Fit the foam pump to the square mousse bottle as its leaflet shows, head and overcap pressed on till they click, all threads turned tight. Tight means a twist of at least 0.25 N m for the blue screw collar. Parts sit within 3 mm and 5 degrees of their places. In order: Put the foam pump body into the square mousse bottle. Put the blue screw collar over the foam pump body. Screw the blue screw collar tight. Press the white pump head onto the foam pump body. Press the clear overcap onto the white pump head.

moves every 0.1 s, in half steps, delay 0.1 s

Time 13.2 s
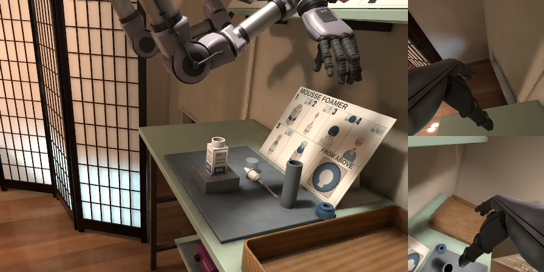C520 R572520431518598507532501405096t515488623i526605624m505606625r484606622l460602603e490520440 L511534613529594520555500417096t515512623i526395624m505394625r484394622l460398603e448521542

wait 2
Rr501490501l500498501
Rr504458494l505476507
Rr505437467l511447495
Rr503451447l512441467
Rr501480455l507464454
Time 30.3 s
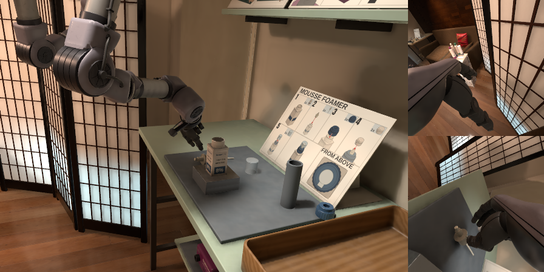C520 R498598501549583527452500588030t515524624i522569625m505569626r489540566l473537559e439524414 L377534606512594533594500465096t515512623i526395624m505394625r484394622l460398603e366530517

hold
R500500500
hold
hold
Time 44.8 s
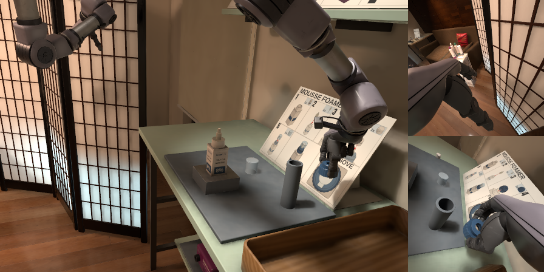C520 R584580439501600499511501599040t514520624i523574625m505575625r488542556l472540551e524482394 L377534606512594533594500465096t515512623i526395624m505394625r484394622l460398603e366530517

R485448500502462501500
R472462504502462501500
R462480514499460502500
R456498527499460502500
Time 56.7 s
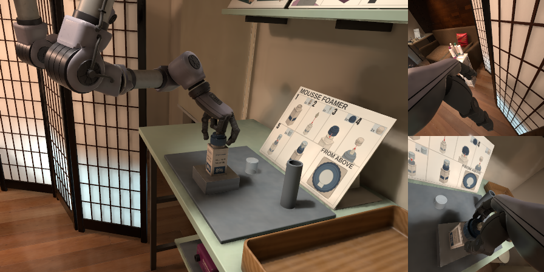C520 R514579472499600500595501468057t515511624i524583625m505583625r489540561l473538556e433524421 L377534606512594533594500465096t515512623i526395624m505394625r484394622l460398603e366530517

Rr500500504l500499503
Rm500498500r500500503l500500502
R503500499
R503500499500494500500l500500501
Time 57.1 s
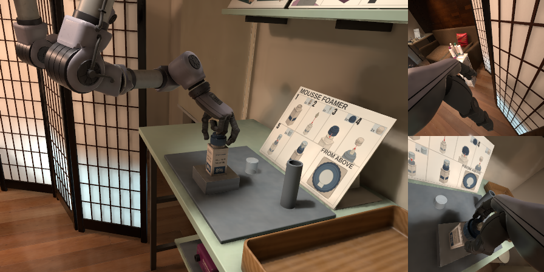C520 R514579472499600500595501468054t515513624i524581625m505581625r489540565l473538559e433524421 L377534606512594533594500465096t515512623i526395624m505394625r484394622l460398603e366530517

R503500499500472500500
R501500498500444500500
R499500497500420500500
R499498497501408498500
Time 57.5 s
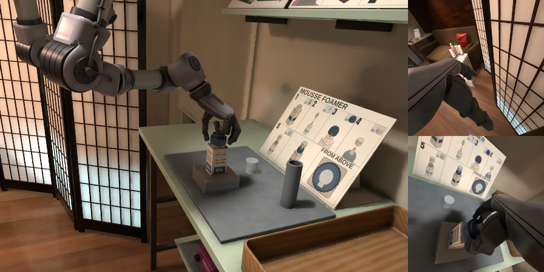C520 R514579472499600499600501504054t515513624i524581625m505581625r489540566l473538559e434521411 L377534606512594533594500465096t515512623i526395624m505394625r484394622l460398603e366530517

R500498500503402499500
R500498500502400501500
R500498500502400501500
R500498500502400501500
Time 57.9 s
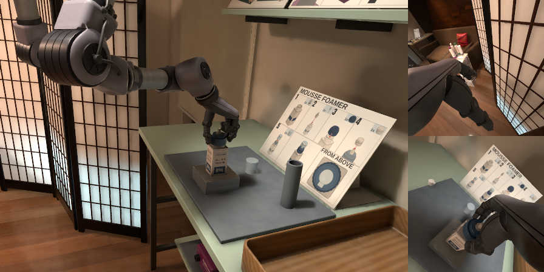C520 R514579472500600499572501569054t515513624i524581625m505581625r489540566l473538559e449514391 L377534606512594533594500465096t515512623i526395624m505394625r484394622l460398603e366530517

R500500500502402501500
R500498500502400501500
R500498500501402503500
R500500500499402502500
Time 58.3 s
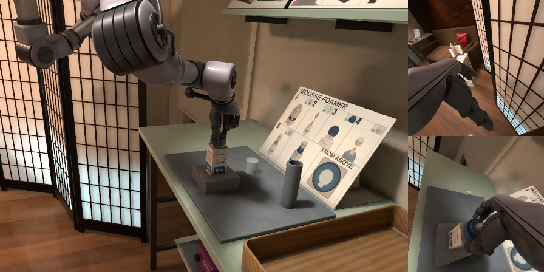C520 R514579471501600499510501600054t515513624i524581625m505581625r489540566l473538559e478503380 L377534606512594533594500465096t515512623i526395624m505394625r484394622l460398603e366530517

R500500500501400503500
R500498500501400503500
R502498501499400502500
R499498502499400502500
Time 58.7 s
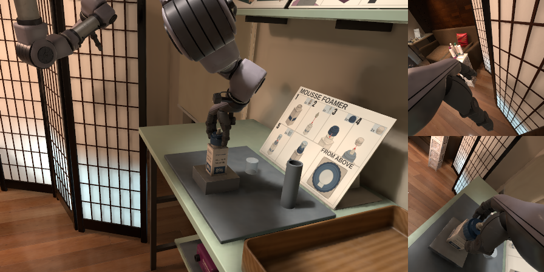C520 R514579471502600499441501581054t515513624i524581625m505581625r489540566l473538559e499500386 L378534606512594533594500465096t515512623i526395624m505394625r484394622l460398603e366530517

R499498502498400504500
R500498500498400504500t500502500i500498500m500498500
R500498500499414502500t500505500i500495500m500495500
R500498500499430502500m500495500
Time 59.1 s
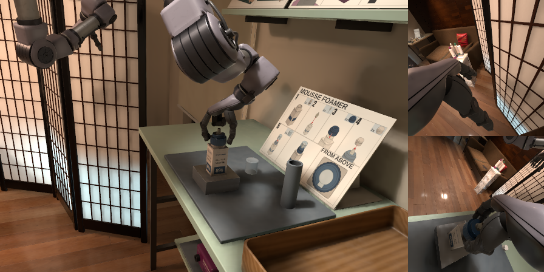C520 R514579471501600501405501532052t515514624i524580625m505580625r489540566l473538559e499510397 L377534606512594533594500465096t515512623i526395624m505394625r484394622l460398603e366530517

R500500500497458501500t500504500i500495500m500495500
R499500502497484501500t500499500i500496500m500495500
Ri500496500m500501500
Rt500508499i500498500m500498499
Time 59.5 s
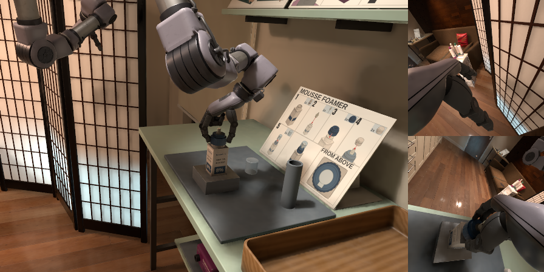C520 R514579471500600500400500506045t515515624i523574625m505574625r489540566l473538559e495517408 L377534606512594533594500465096t515512623i526395624m505394625r484394622l460398603e366530517

Rt501523496i500493499m500491497r500500498l500500498
Rt503534491i499487497m500485495r500500497
Rt503534489i499484496m500483494r500500497l500500497
R500500500500504500500t504535489i499481496m500481494r500500497
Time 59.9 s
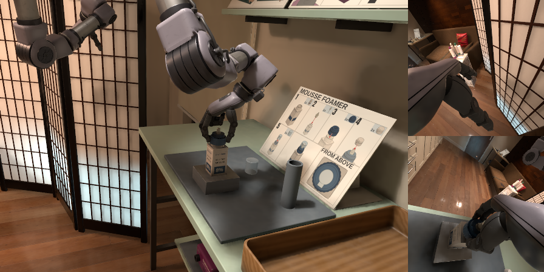C520 R514579471500600500400500506040t515520624i523575625m505575625r489540563l473538557e495517408 L377534606512594533594500465096t515512623i526395624m505394625r484394622l460398603e366530517

R500500500500526500500r500500497l500500498
R501500498500552500500r500500497l500500498
R501502498500576500500r500501497l500500498
R500502500500592500500
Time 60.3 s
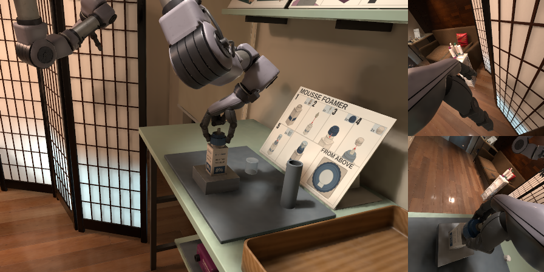C520 R514579471500600499408500540040t515519624i523574625m505574625r489540559l473538555e499510398 L377534606512594533594500465096t515512623i526395624m505394625r484394622l460398603e366530517

R500500500501596498500r500501498l500501498
R500502500503598499500
R500502500503598499500r500501498l500501498
R500502500503598499500
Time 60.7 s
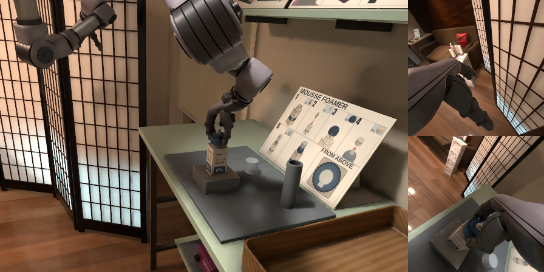C520 R514579471500600499449501586040t515519624i523574625m505574625r488541557l473539553e499500386 L377534606513594533594500465096t515512623i526395624m505394625r484394622l460398603e366530517

R497502501503598499500
R498502499501600498500r500501499l500501499
R500502500501600498500
R500502500501600498500
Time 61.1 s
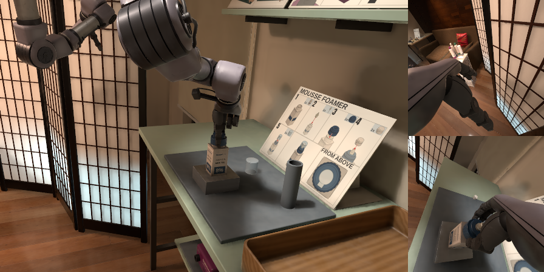C520 R514579471499600500518501598040t515519624i523574625m505574625r488543556l472540551e480502379 L377534606512594533594500465096t515512623i526395624m505394625r484394622l460398603e366530517

R500502500499598497500
R500502500499600497500
R500502500499600497500
R500502500498600499500
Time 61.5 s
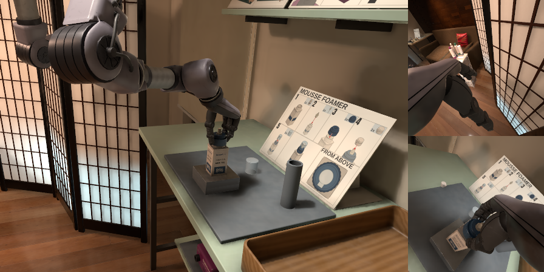C520 R514579471499600501584500555040t515519624i523574625m505574625r488543555l472540551e445516395 L377534606512594533594500465096t515512623i526395624m505394625r484394622l460398603e366530517

R500502500498600499500
R500502500498598499500
R498500499498590499500
R500500500498576499500t503529492i499486497m500486496
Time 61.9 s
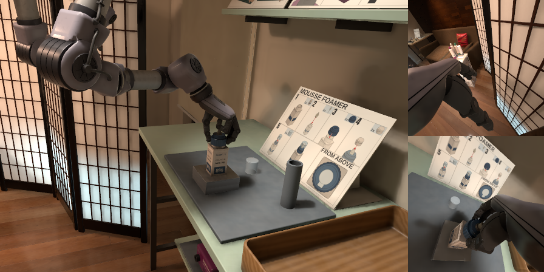C520 R514579471499600501599501489040t515519624i523574625m505574625r488543555l472540551e434522414 L377534606512594533594500465096t515512623i526395624m505394625r484394622l460398603e366530517

R500500500498546499500t501511498i500495499m500494499
R500500500498520499500t500499500i500501500m500499500
Rm500501500
Ri500501500
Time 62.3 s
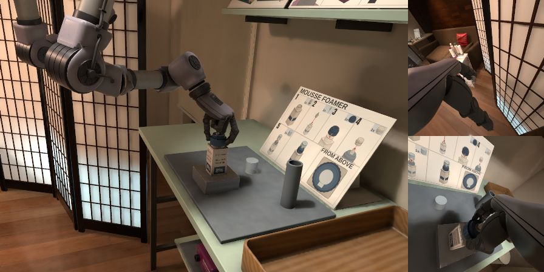C520 R514579471500600501595500468043t514516624i523575625m505575625r488543555l472540551e434524420 L377534606512594533594500465096t515512623i526395624m505394625r484394622l460398603e366530517

Rt501500500i500501500m500501500
Rt500499500i500502500m500502500
Rt500494500i501506500m500506500r500499503l500499502
Rt500495500m500506500r500499505l500499504
Rt501497500i500503500m500503500r500499505l501498505
Rt501500500r500499505l500499505
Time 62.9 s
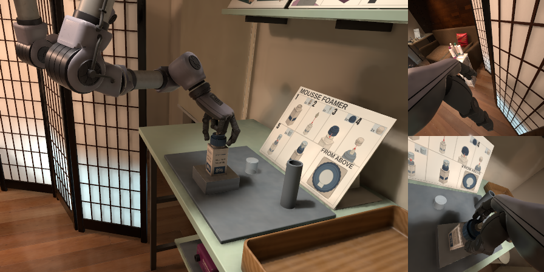C520 R514579471500600500595500468055t514511624i524581625m505581625r488542559l473539554e434524420 L377534606512594533594500465096t515512623i526395624m505394625r484394622l460398603e366530517

Rt500501500r500499505l500499504
Rr500499504l500500503
Rt500501500r500499503
R500500500500496500500
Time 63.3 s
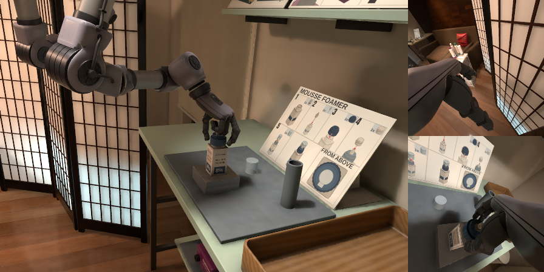C520 R514579471500600500595500468054t515512624i524581625m505581625r489541565l473538559e434524420 L377534606512594533594500465096t515512623i526395624m505394625r484394622l460398603e366530517

R500500500500474500500
R500500500500448500500
R498502499500424500500
R498500499500408500500
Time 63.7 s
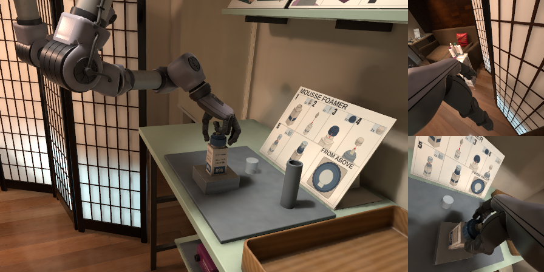C520 R514579472500600500600500502054t515512624i524581625m505581625r489540566l473538559e434521412 L377534606512594533594500465096t515512623i526395624m505394625r484394622l460398603e366530517

R500498500500404500500
R500498500502402501500
R500500500502400501500
R501500498502402501500
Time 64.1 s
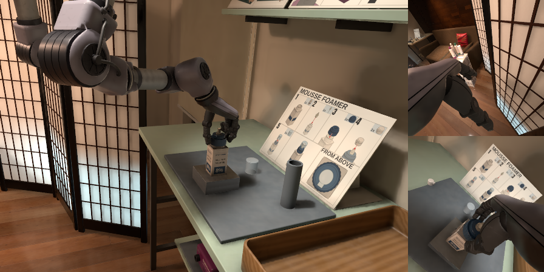C520 R514579471500600499574501567054t515512624i524581625m505581625r489540566l473538559e448514392 L377534606512594533594500465096t515512623i526395624m505394625r484394622l460398603e366530517

R500498500502400501500
R500498500501400503500
R500498500501402503500
R500498500501402503500
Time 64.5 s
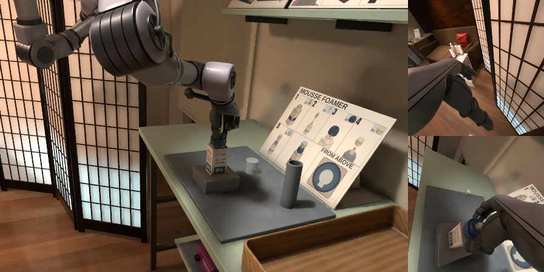C520 R514579471501600499511501599054t515512624i524581625m505581625r489540566l473538559e477503380 L377534606512594533594500465096t515512623i526395624m505394625r484394622l460398603e366530517

R500498500501402503500
R500498500499404502500
R500500500499400502500
R499498502500400504500
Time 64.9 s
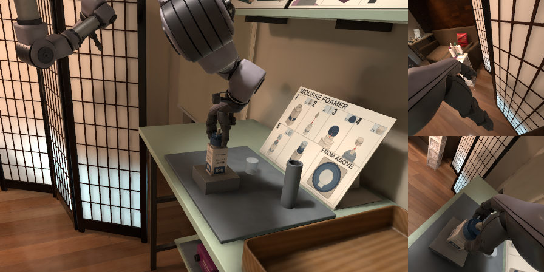C520 R514579471502600499443502582054t515512624i524581625m505581625r489540566l473538559e498500385 L378534606512594533594500465096t515512623i526395624m505394625r484394622l460398603e366530517

R499498502500400504500
R501498503499400502500t500501500i500499500m500498500
R500500500497414501500t500505500i500495500m500495500
R500500500497428501500m500495500
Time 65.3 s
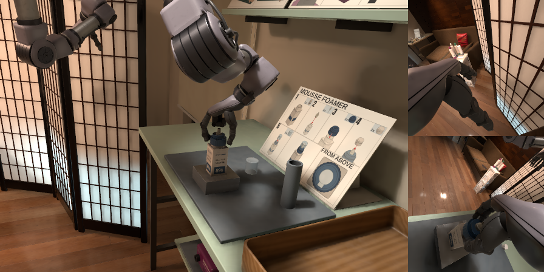C520 R514579471501600501403501526051t515514624i523580625m505579625r489540566l473538559e498513401 L377534606512594533594500465096t515512623i526395624m505394625r484394622l460398603e366530517

R500498500497456501500t500505500i500495500m500495500
R499498502497482501500t500504500i500495500m500495500
Rt500499500i500495500m500499500
Rt500504499i500498499m500497499
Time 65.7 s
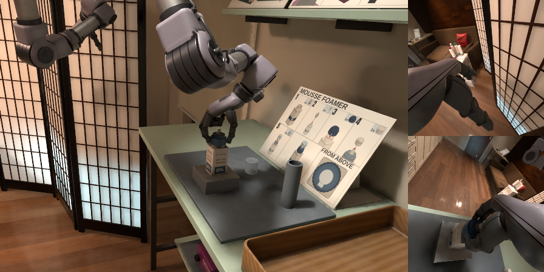C520 R514579471500600500400500506044t515516625i523574626m505575626r489540566l473538559e495517408 L377534606512594533594500465096t515512623i526395624m505394625r484394622l460398603e366530517

Rt501519496i499493498m500492497r500500498l500500498
Rt502532491i499487497m500486495r500500497
Rt503536489i499483496m500483494r500500497l500500497
Rr500500497
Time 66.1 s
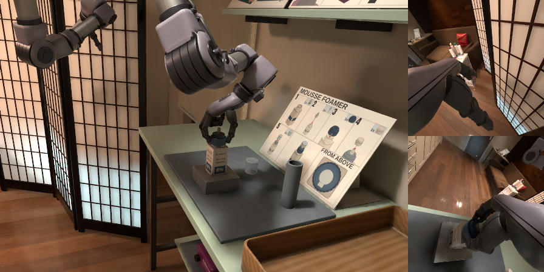C520 R514579471500600500400500506040t515519624i523574625m505574625r489540564l473538557e495518408 L377534606512594533594500465096t515512623i526395624m505394625r484394622l460398603e366530517

R500500500500514500500i499482496m500482494r500500497l500500498
R500500500500542500500r500500497l500500498
R501500498500568500500t504535489r500500497l500500498
R501500498500586500500
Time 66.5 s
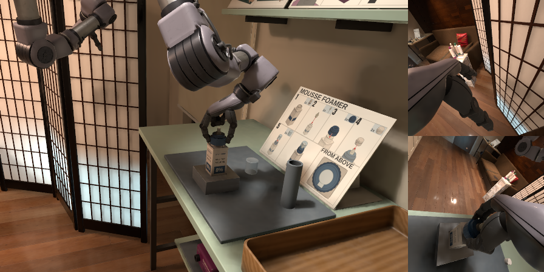C520 R514579471500600499403501526040t514519624i523573625m505574625r489540560l473538555e497515404 L377534606512594533594500465096t515512623i526395624m505394625r484394622l460398603e366530517

R500500500502596501500r500501497l500501498
R500500500503600499500
R500500500503598499500
R500500500503598499500t506535489r500501499l500501498
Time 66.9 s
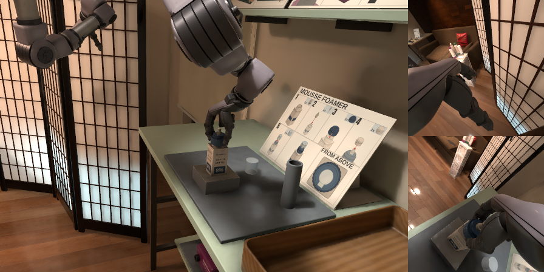C520 R514579471500600499450501586040t514519624i523573625m505574625r488541557l473539553e498499385 L377534606513594533594500465096t515512623i526395624m505394625r484394622l460398603e366530517

R500500500503600499500
R497500501501600498500
R497500501501600498500
R499500502501600498500
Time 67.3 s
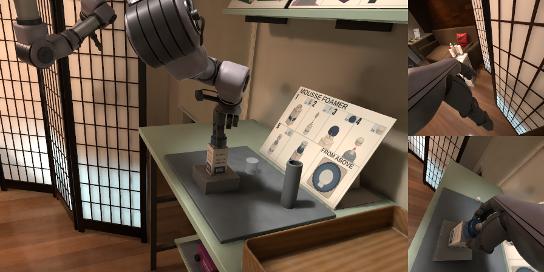C520 R514579471499600499510501599040t515519624i523573625m505574625r488542556l472540551e483501380 L377534606512594533594500465096t515512623i526395624m505394625r484394622l460398603e366530517

R500500500499600497500
R500500500499600497500
R500500500499602497500
R500500500499602497500
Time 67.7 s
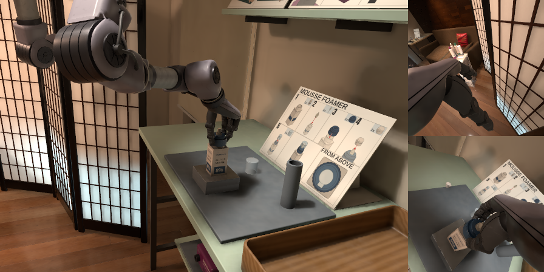C520 R514579471499600500574501568040t515519624i523573625m505574625r488542556l472540551e453512388 L377534606512594533594500465096t515512623i526395624m505394625r484394622l460398603e366530517

R499500502499598497500
R500502500498598499500
R500500500498594499500
R500500500498582499500
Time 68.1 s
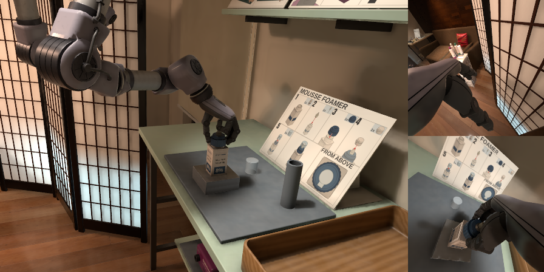C520 R514579471499600501600501494040t515519624i523573625m505574625r488542556l472540551e434522413 L377534606512594533594500465096t515512623i526395624m505394625r484394622l460398603e366530517

R500500500498558499500t502519496i499491498m500491497
Rt500499500i500499500m500499500
Ri500501500m500501500
R500498500497502501500
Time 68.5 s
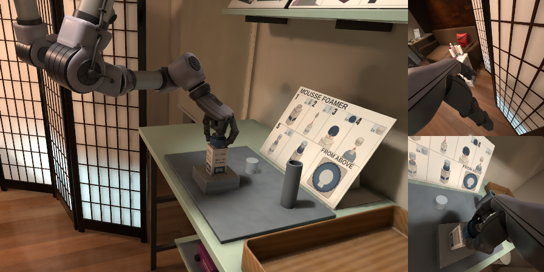C520 R514579471500600501595500469043t515516624i523574625m505575625r488542556l472540551e434524420 L377534606512594533594500465096t515512623i526395624m505394625r484394622l460398603e366530517

Rt500501500i500501500m500501500
Rt501500500i500501500m500501500
Rt501496500i500505500m500505500
Rt501494500i501507500m500507500r500499505l500499504
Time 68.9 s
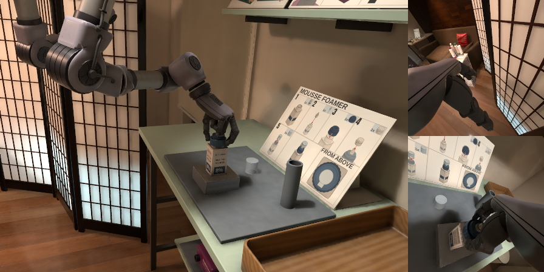C520 R514579472500600500595500468047t515515624i523577625m505577625r488542556l472540551e434524421 L377534606512594533594500465096t515512623i526395624m505394625r484394622l460398603e366530517

R500500500t500496500m500504500r500498506l500499505
Rt500499500i500502500r500499507l500499505
Ri500499500m500499500r500499505l500499505
Rt500501500
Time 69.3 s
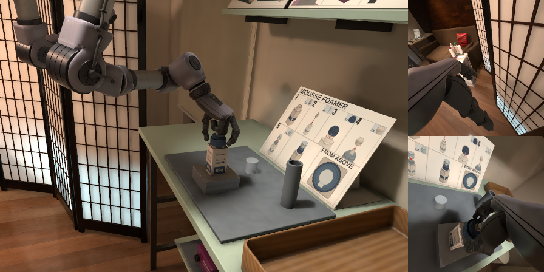C520 R514579472500600500595500468055t515512624i524582625m505581625r489540564l473538557e434524421 L377534606512594533594500465096t515512623i526395624m505394625r484394622l460398603e366530517

Rr500500502
Rl500500501
R500500500500484500500
R500500500500458500500
R501502498500432500500
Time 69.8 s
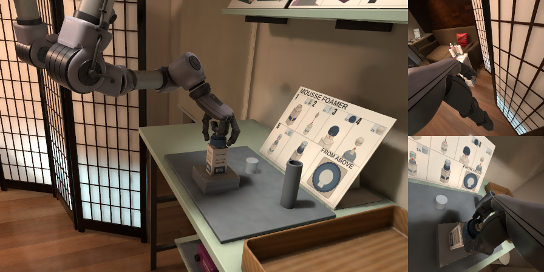C520 R514579472500600500596500473054t516512624i524581625m505581625r489540566l473538559e434524420 L377534606512594533594500465096t515512623i526395624m505394625r484394622l460398603e366530517

R500500500500412500500
R500500500502406501500
R500498500503402499500
R499498497503402499500
